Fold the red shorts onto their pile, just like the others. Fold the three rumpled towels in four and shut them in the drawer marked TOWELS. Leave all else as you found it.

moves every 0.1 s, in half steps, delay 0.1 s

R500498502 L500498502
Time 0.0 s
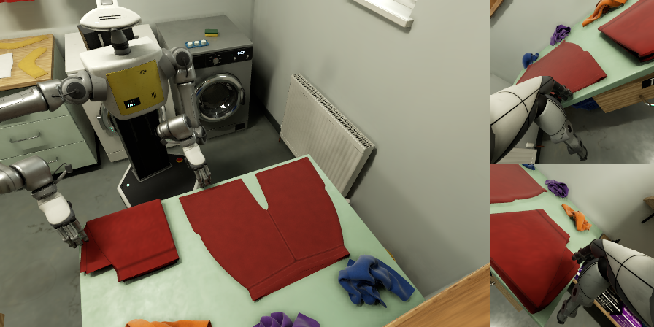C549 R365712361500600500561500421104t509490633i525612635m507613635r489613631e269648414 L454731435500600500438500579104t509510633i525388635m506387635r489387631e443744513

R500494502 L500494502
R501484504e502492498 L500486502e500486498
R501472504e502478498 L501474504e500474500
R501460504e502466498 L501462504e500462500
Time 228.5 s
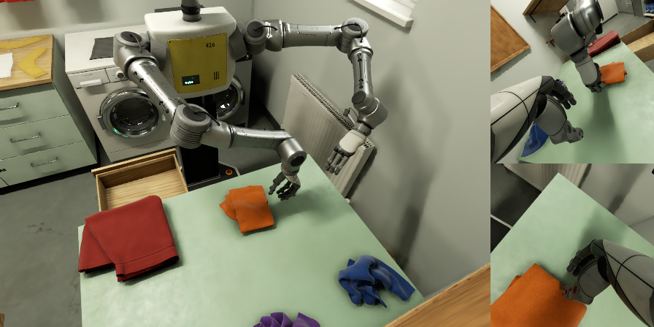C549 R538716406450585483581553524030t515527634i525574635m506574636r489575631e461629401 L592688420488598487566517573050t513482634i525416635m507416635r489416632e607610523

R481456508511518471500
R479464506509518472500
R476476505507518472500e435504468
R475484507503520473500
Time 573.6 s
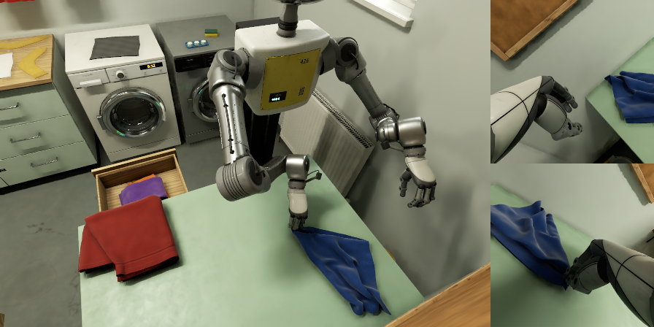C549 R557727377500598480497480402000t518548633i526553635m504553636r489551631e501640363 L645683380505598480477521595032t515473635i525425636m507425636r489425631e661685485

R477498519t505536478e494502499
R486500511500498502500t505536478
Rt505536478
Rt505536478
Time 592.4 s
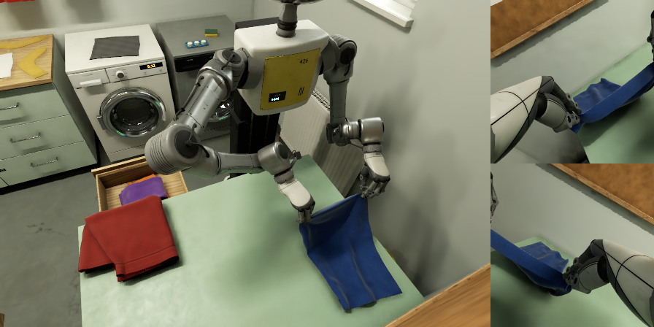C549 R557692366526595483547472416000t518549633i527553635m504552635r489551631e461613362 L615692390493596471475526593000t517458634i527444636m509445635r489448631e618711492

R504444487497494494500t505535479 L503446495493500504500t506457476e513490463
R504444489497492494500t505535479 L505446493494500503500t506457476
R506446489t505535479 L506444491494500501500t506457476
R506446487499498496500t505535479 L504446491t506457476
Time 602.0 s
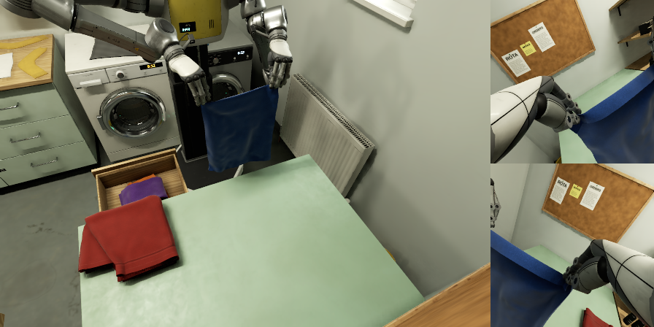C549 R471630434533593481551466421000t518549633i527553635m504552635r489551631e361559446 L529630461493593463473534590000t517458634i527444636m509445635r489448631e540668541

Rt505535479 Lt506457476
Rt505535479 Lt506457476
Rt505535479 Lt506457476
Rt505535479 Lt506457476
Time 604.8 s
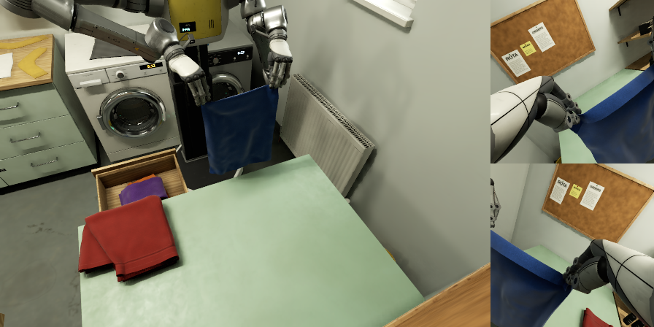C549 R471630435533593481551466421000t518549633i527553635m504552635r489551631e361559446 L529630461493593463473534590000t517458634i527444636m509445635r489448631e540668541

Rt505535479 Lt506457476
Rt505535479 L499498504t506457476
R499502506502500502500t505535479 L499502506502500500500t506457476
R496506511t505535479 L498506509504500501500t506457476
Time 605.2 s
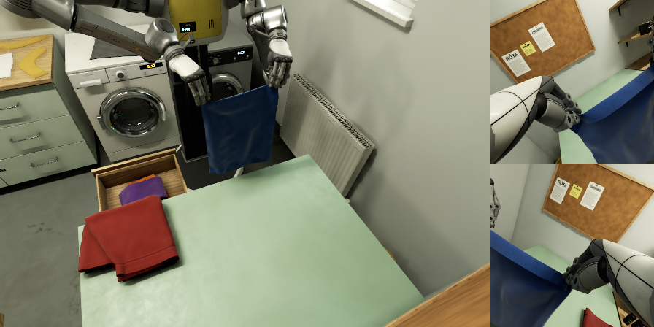C549 R471630435533593481551466421000t518549633i527553635m504552635r489551631e361559446 L529630461493593463473534590000t517458634i527444636m509445635r489448631e540668541

R495508515505502503500t505535479 L496508511505502503500t506457476
R493510516505502505500t505535479 L496510513507502503500t506457476
R493512518507502505500t505535479 L497512515506502501500t506457476
R495512517507502505500t505535479 L497512515506502501500t506457476
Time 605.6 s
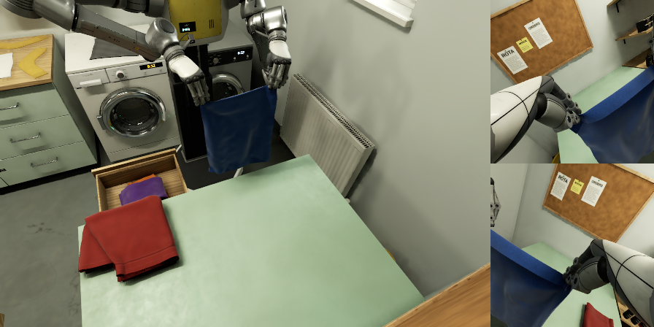C549 R470632437530594484551470419000t518549633i527553635m504552635r489551631e361559446 L528632463491594467474529592000t517458634i527444636m509445635r489448631e540669541

R497508515505502503500t505535479 L496508511504502501500t506457476
R496504511t505535479 L498504509504500501500t506457476
R497502507t505535479 L499502506502500502500t506457476
R499500504500500502500t505535479 Lt506457476
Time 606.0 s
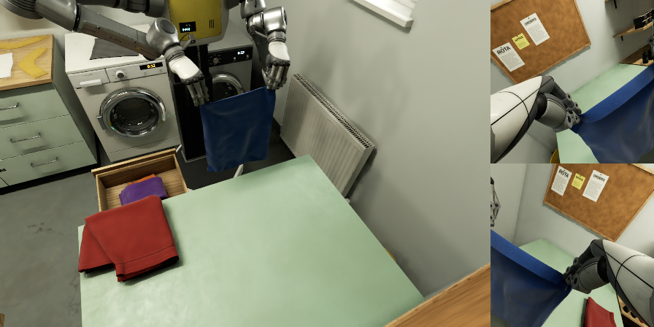C549 R469634439529595487550473418000t518549633i527553635m504552635r489551631e362560446 L528634465490595471474526593000t517458634i527444636m509445635r489448631e540669542

Rt505535479 Lt506457476
Rt505535479 Lt506457476
R500498502t505535479 Lt506457476
Rt505535479 Lt506457476
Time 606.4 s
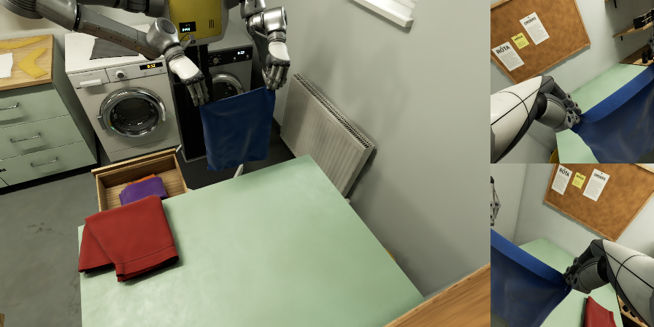C549 R469634439528595487551474418000t518549633i527553635m504552635r489551631e362559446 L527634465490595471474526593000t517458634i527444636m509445635r489448631e540669542

Rt505535479 Lt506457476
Rt505535479 Lt506457476
R501508504t505535479e502508500 L500508502t506457476e500508498
R501522504t505535479e502522500 L500522502t506457476e500522498
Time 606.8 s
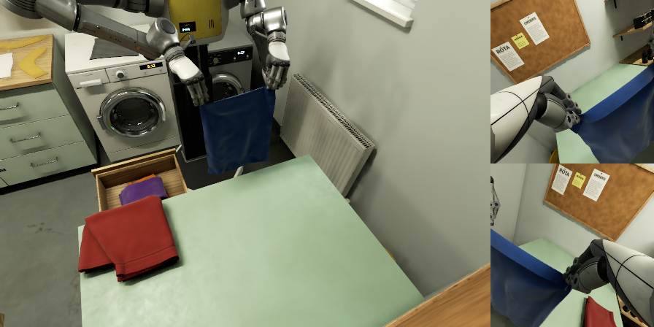C549 R469634439528595487551474418000t518549633i527553635m504552635r489551631e362559446 L527634465490595471474526593000t517458634i527444636m509445635r489448631e540669542

R500538502t505535479e500538500 L500538502t506457476e500538500
R500548502t505535479e502550498 L500548502t506457476e499546504
R498554502t505535479e501554496 L499554504t506457476e498550511
R499548504t505535479e502550498 L499548504t506457476e499546506
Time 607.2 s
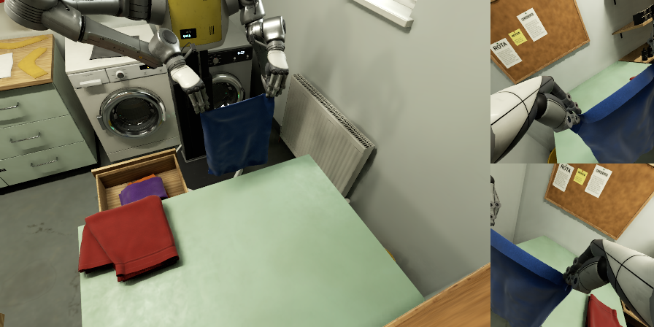C549 R469643439528595487551474418000t518549633i527553635m504552635r489551631e363567445 L527643464490595471474526593000t517458634i527444636m509445635r489448631e539677543

R501542504t505535479e502546500 L501544504t506457476e500544502
R501540504t505535479e502544500 L501542504t506457476e500544498
R500542502t505535479e500544500 L501542504t506457476e502544498
R500544502t505535479e500546500 L500542502t506457476e502544498
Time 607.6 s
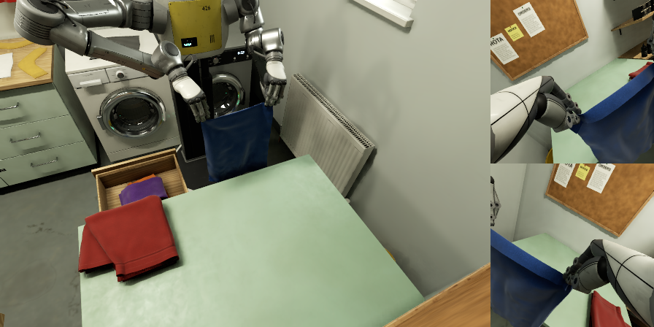C549 R469653439528595487551474418000t518549633i527553635m504552635r489551631e363577445 L527653465490595471474526593000t517458634i527444636m509445635r489448631e539686544

R500542502t505535479e500544500 L500542502t506457476e502544498
R500534502t505535479e498538502 L500534502t506457476e502540491
R498520502t505535479e497524505 L501520504t506457476e504526487
Rt505535479 Lt506457476
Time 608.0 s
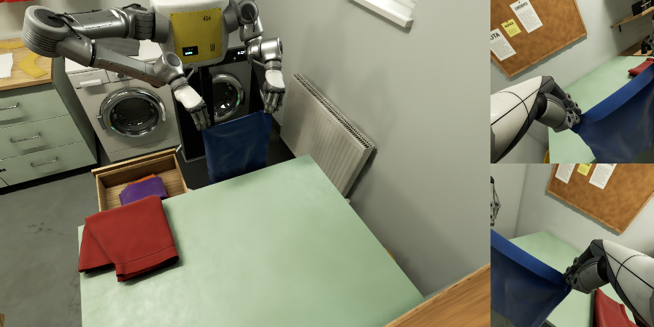C549 R469661439528595487551474418000t518549633i527553635m504552635r489551631e363586445 L527661465490595471474526593000t517458634i527444636m509445635r489448631e539695543

Rt505535479 Lt506457476
Rt505535479 Lt506457476
Rt505535479 Lt506457476
Rt505535479 Lt506457476
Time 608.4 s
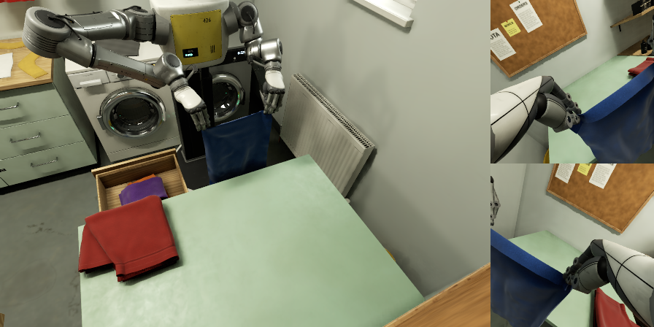C549 R469662439528595487551474418000t518549633i527553635m504552635r489551631e362587446 L527662465490595471474526593000t517458634i527444636m509445635r489448631e540697542

Rt505535479 Lt506457476
R501498504t505535479 Lt506457476
Rt505535479 Lt506457476
Rt505535479 Lt506457476
Rt505535479 Lt506457476
Rt505535479 Lt506457476
Rt505535479 Lt506457476
Rt505535479 Lt506457476
Rt505535479 Lt506457476
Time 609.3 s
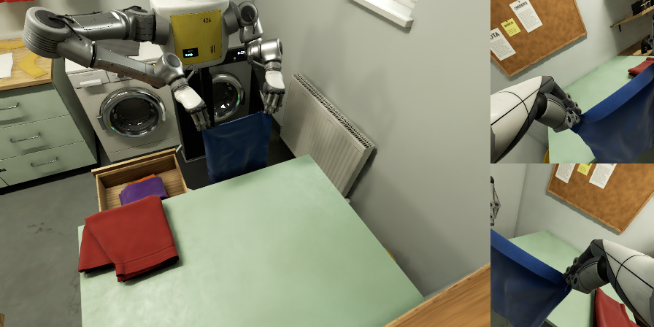C549 R469662439528595487551474418000t518549633i527553635m504552635r489551631e362587446 L527662465490595471474526593000t517458634i527444636m509445635r489448631e540697542

Rt505535479 Lt506457476
Rt505535479 Lt506457476
Rt505535479 Lt506457476
Rt505535479 Lt506457476
Rt505535479 Lt506457476
Rt505535479 Lt506457476
R500498502t505535479 L500498502t506457476
R503498495t505535479 L503498495t506457476
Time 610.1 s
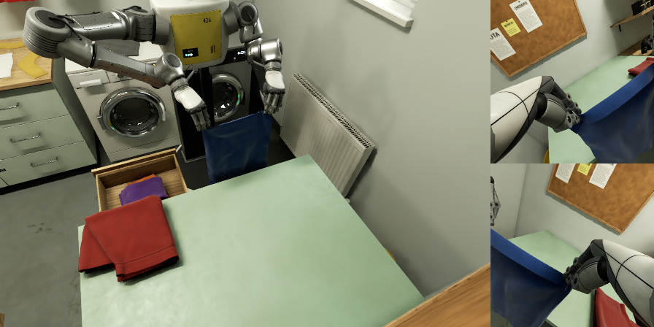C549 R469662439528595487551474418000t518549633i527553635m504552635r489551631e362587446 L527662465490595471474526593000t517458634i527444636m509445635r489448631e540697542

R508498486500500498500t505535479 L508498486t506457476
R511498475t505535479 L511498475t506457476
R516498466t505535479 L516498466498500498500t506457476
R517498462498500498500t505535479 L519498462t506457476
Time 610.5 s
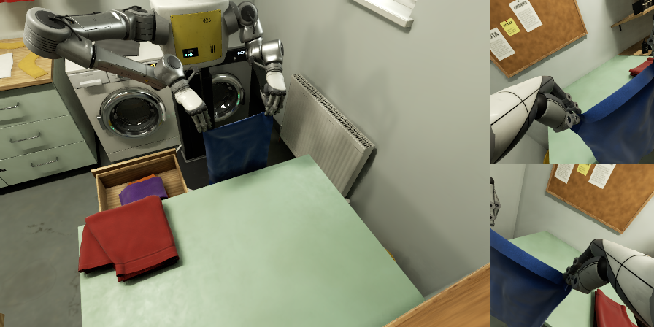C549 R470662436529595487550474418000t518549633i527553635m504552635r489551631e363587446 L529662462490595471474526593000t517458634i527444636m509445635r489448631e540696541

R519498460t505535479e515500495 L521498459t506457476
R518498458t505535479e517498495 L521498459496500501500t506457476
R520496455498500498500t505535479e517498495 L520498457t506457476
R520498457t505535479 L520498457496500499500t506457476
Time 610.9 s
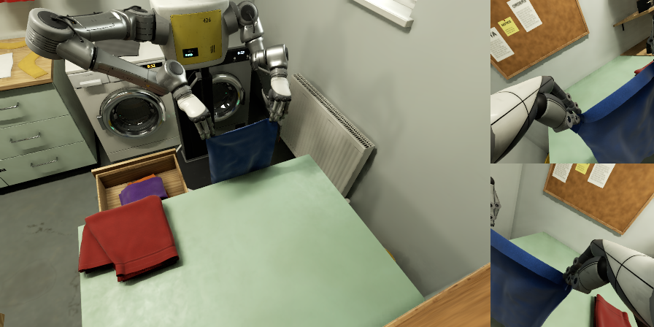C549 R474662427529595486550473418000t518549633i527553635m504552635r489551631e365587445 L533662452490595470475527593000t517458634i527444636m509445635r489448631e542693538

R520498457498500498500t505535479 L520498457t506457476
R520496457t505535479 L520498457t506457476
R520496457498502498500t505535479 L520498457t506457476
R520498457t505535479 L520500457t506457476
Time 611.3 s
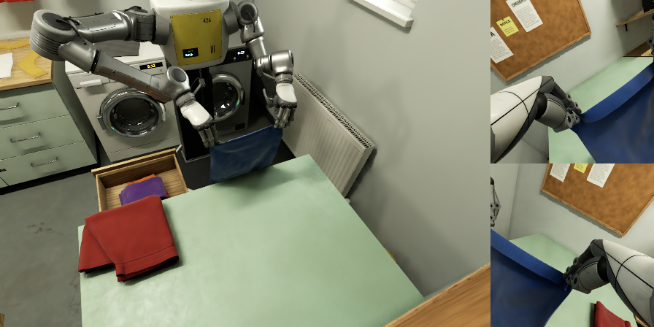C549 R478662417530594486550472418000t518549633i527553635m504552635r489551631e368587443 L537662443491595469475528593000t517458634i527444636m509445635r489448631e543691534

R518500456498500498500t505535479e521508492 L520500457496500499500t506457476
R520502457t505535479e523506491 L520500457t506457476
R520502457498500498500t505535479e525510491 L521502459t506457476
R520502457t505535479e527510491 L520502457t506457476
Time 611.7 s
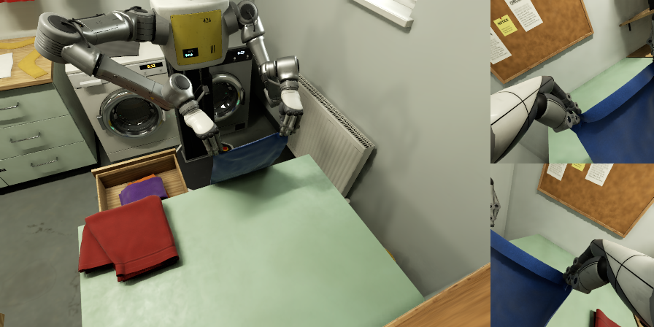C549 R483662408530594485550471418000t518549633i527553635m504552635r489551631e372588442 L541662433491594468475529592000t517458634i527444636m509445635r489448631e544687531

R520502457t505535479 L520504457t506457476
R520504457t505535479 L520504457t506457476
R518506458498500498500t505535479 L521504459t506457476
R518504458t505535479 L521504459496498499500t506457476
